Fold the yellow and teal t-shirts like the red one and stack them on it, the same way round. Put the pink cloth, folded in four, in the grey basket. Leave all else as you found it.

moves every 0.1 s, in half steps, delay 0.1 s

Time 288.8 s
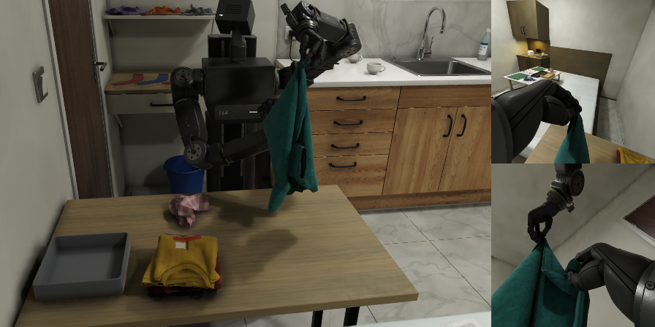C525 R524597549499480402465408519000t514543600i520550605m504546604r490543603l477545592e466658606 L540560532456566439428516568000t509454599i520456604m502448607r490458603l477456592e588560629

R463466515532478489500e482504498 L530516532496522472500
R463466511529472492500e487516511 L530516532495520472500
R463466509526470495500e486520513 L528516533494520470500
R460468507524468496500 L528516533492520471500
R462466507522466497500 L528518533492520471500m502514494
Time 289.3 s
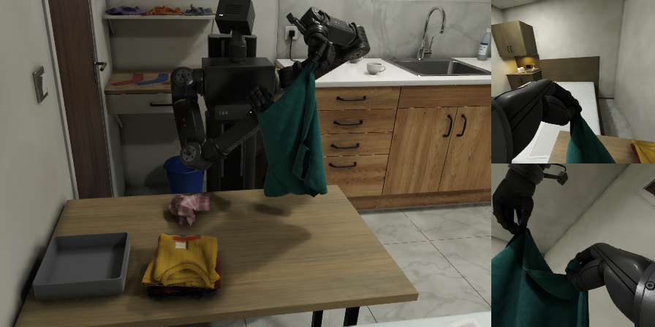C525 R518592551515501401458410493000t514543600i520550605m504546604r490543603l477545592e462660606 L546564538461572442443531576000t509454599i520456604m502448607r490458603l477456592e597563635

R463468504523466498500 L528518531492520471500
R465468504523464498500 L525520529492518471500
R467468503525464498500e463478473 L523518530492518471500
R468470500523464498500e459472468 L521518529492518471500
R472472499522464501500e455468467 L521518529492518471500
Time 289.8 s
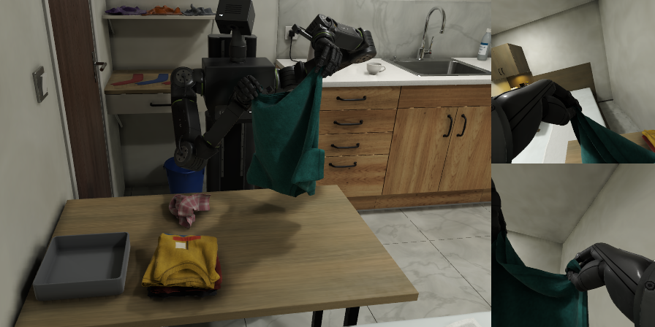C525 R512586552538516409461414468000t514543600i520550605m504546604r490543603l477545592e457659604 L552568543469576443461545580000t510454599i520456604m503448607r490458603l477456592e605567641

R473474497518462504500 L518518528492516471500
R477474493517462505500 L518518528490514472500
R478476493515460507500e432460469 L517516526490514472500
R478476491513460508500e426456469 L515516524490512472500
R479478488513460508500e425454473 L515516524489512470500
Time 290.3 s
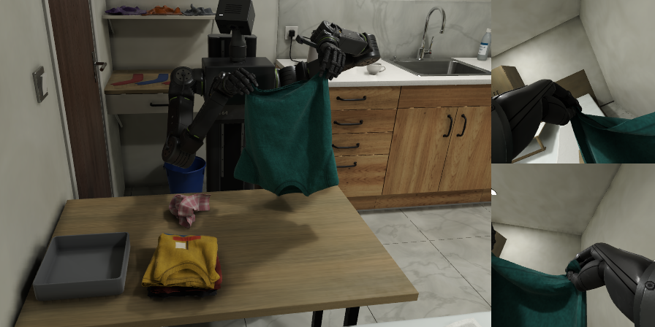C525 R509582551559528424474418450000t514543600i520550605m504546604r490543603l477545592e448653598 L557571548477577440479556580000t510453599i520456604m503448607r490458602l477456592e611571646

R480478486513460508500 L512516523489512470500
R481478483515460505500 L512516523490512472500
R483480483515460505500 L512514521491512474500
R486482484513464506500 L511514519491512474500
R488486485510468505500 L508512516492510477500
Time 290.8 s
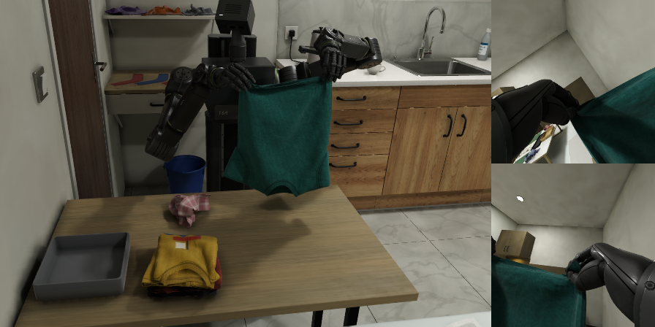C525 R506579548575538445493422438000t514543600i520550605m504546604r490543603l477545592e434644594 L560575552487576436497564577000t510453599i520456604m503448607r490458602l477456592e615575651

R492488488508474504500 L505510515493508481500
R493490492507482502500 L504506511495506487500e506504513
R494492496504488501500 L503504508497504491500
hold
hold
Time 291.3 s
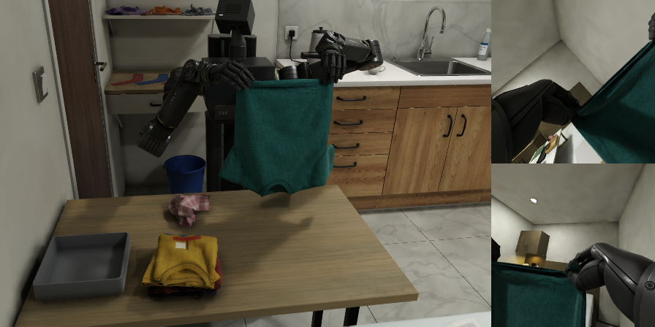C525 R505577546581542459505425434000t514543600i520550605m503546604r490543603l477545592e429639592 L561577554492575434508567574000t510453599i520456604m503448607r490458602l477456592e617577654

R498498501
hold
hold
hold
hold
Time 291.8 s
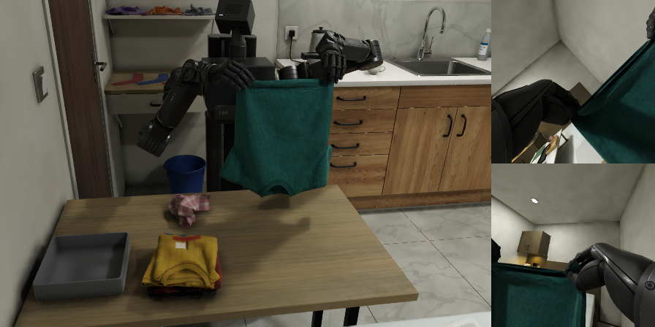C525 R505577546581542459505426433000t514543600i520550605m503546604r490543603l477545592e428639592 L561577554493575434508567574000t510453599i520456604m503448607r490458602l477456592e617577654

hold
hold
hold
hold
hold
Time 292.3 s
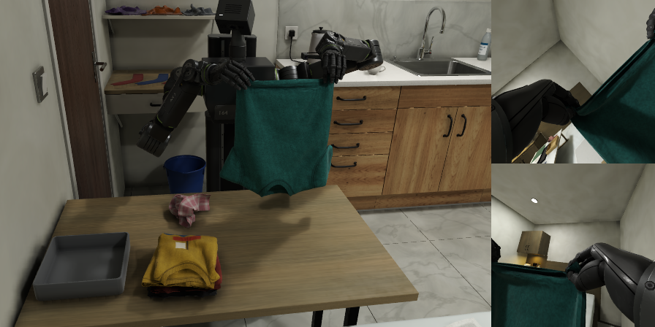C525 R505577546581542459505426433000t514543600i520550605m503546604r490543603l477545592e428639592 L561577554493575434508567574000t510453599i520456604m503448607r490458602l477456592e617577654

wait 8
R496500508501498502500 L499500509500502500500
R498502513499498503500 L498502513
R498506524498498505500 L498506524500504500500
R497510535498498505500 L497510535500508500500
R498518549496498508500 L498516549500510500500
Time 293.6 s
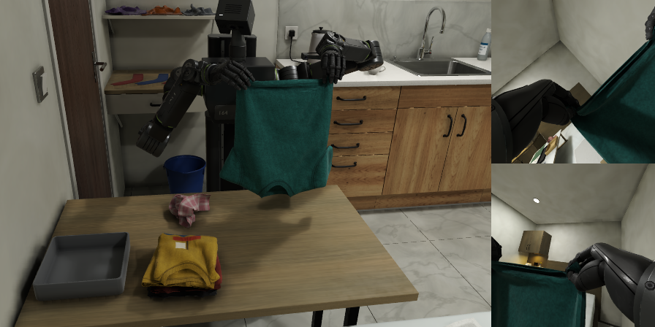C525 R505578548581543460507425434000t514543600i520550605m503546604r490543603l477545592e428639593 L561577556492575434509567574000t510453599i520456604m503448607r490458602l477456592e618577655

R500524559494496508500 L500524559500514500500
R503532569493496511500 L500532568500516500500
R504540573493496511500 L502540573500516500500
R506550578492498513500 L504550577502516499500
R506556578490502514500 L507558576506514498500
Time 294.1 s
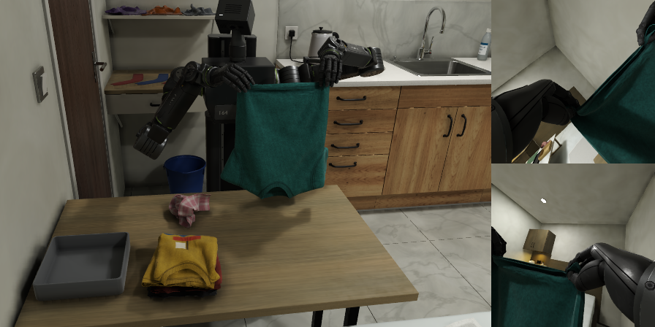C525 R506583559579546460512423437000t514543600i520550605m503546604r490543603l477545592e425643595 L561583568485574435515567573000t510453599i520456604m503448607r490458602l477456592e623585663

R506556566491504518500 L507558563506512498500
R506550547490504520500 L505552545508508497500
R504540524492500526500 L502542525
R505530507492496530500 L503532508506498498500
R502520495492494532500 L501524497504496499500
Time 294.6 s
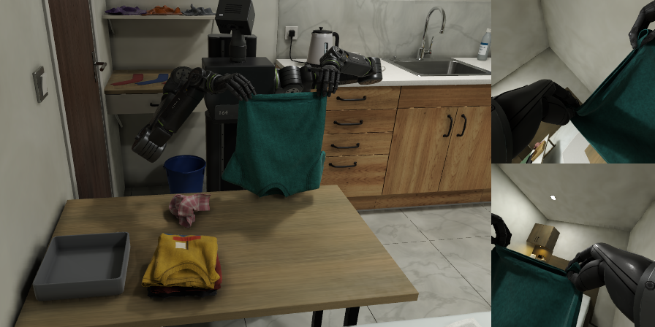C525 R507594569572553455522422442000t514543600i520550605m503546604r490543603l477545592e422647599 L563594577483577438521564574000t510453599i520456604m503448607r490458602l477456592e626595673

R503516490493492534500 L501518491504494499500
R502512489493492534500 L502516487502494499500
R503512484494492536500 L501514485502492499500
R504512482494490536500 L502514480502492499500
R505516477495492534500 L503518478502492499500
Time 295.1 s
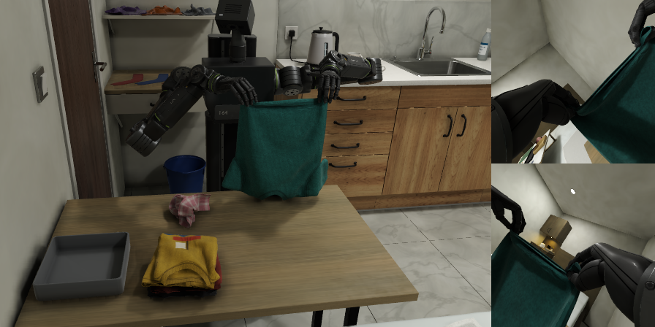C525 R508598567560566455542426447000t514543600i520550605m503546604r490543603l477545592e419640596 L563598575485578439518563576000t510453599i520456604m503448607r490458602l477456592e626596672

R504522475497496529500 L502524476504492499500e495482480
R505528471500502523500 L503530471506492498500
R506540464504508518500 L505540465508490497500
R506548456507514514500 L506550456508488499500
R509560446508518512500 L507562447508488499500
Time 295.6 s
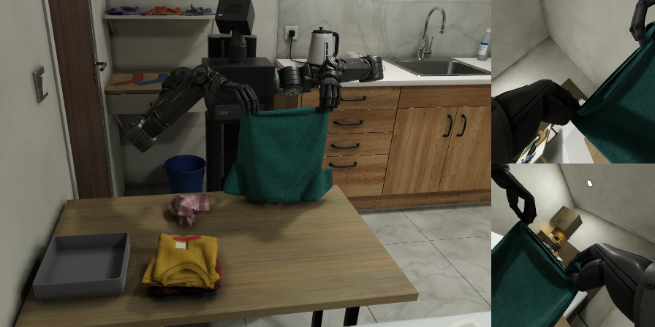C525 R509604561548576456554435447000t514543600i520550605m503546604r490543603l477545592e418635594 L564604569490580441514560579000t510453599i520456604m503448607r490458602l477456592e625593667

R509568440508518510500 L506568439508488499500
R510572437507518508500 L507574436510488499500
R511574435507518508500 L509574433509488497500
R509572435509520507500e523516500 L507572434510488499500
R510570437510520509500 L507570436510488499500
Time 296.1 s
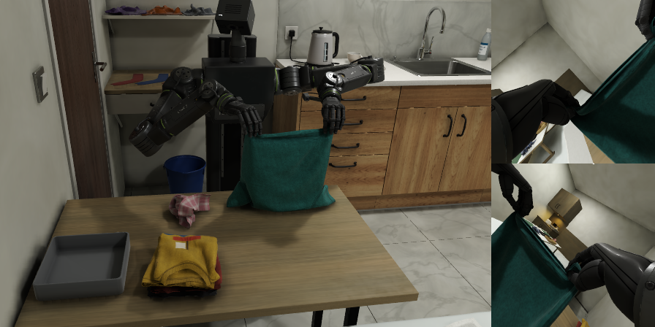C525 R511617549537581455551442437000t514543600i520550605m503546604r490543603l477545592e422639594 L566617557495584446507554584000t510453599i520456604m503448607r490458602l477456592e623591656

R511568439512522509500 L508568438510490499500e475498435
R509566440513522508500 L507566440510490499500e473498435
R509564440513522508500 L509564440511490500500
R509564440513520506500 L508562438513490500500
R511564439513520506500 L508562438513490500500
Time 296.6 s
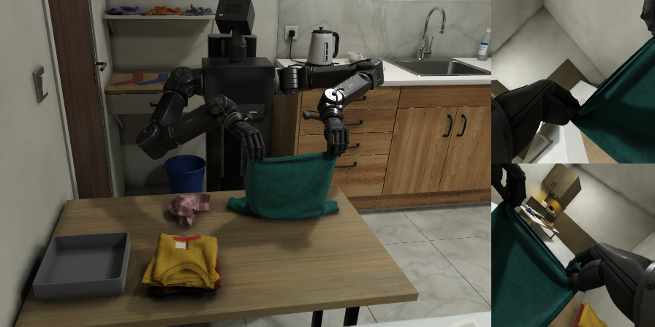C525 R513631536526587458545450426000t514543600i520550605m503546604r490543603l477545592e428642594 L568631544498588452501548588000t510453599i520456604m503448607r490458602l477456592e618591644

R510562437513520506500 L506562439513492500500
R509560442511520507500 L507558440511492500500
R508554444511520507500 L506554445510492499500
R507546453509516507500 L505546454508492499500e466508450
R506538462508514506500 L504538463508494499500
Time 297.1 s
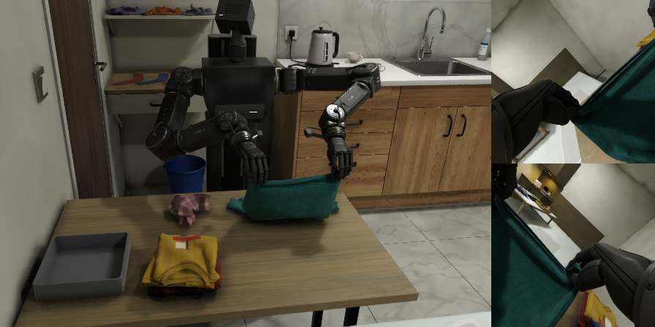C525 R515643524517591462537459417000t514543600i520550605m503547604r490543603l477545592e436643593 L570643533501592460496540592000t510453599i520456604m503448607r490458602l477456592e612593633

R503526471 L503526473
R500516483503508501500 L502516482
R499508492 L501508491
hold
hold
